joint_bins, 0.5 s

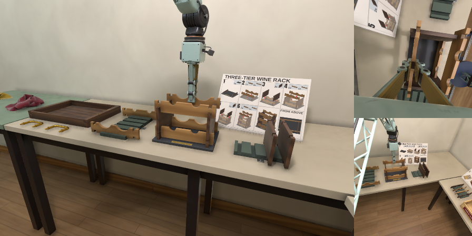R joints 19 56 76 0 49 70, 922 -304 177, 0 0 -100, -100 -2 0, 11. Torso joints 235. Base. Camera 80 -531 377, 89 32 -33, 34 -94 1

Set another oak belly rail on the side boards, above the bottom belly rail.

128 128 128 128 128 128 46 128 128 128 128
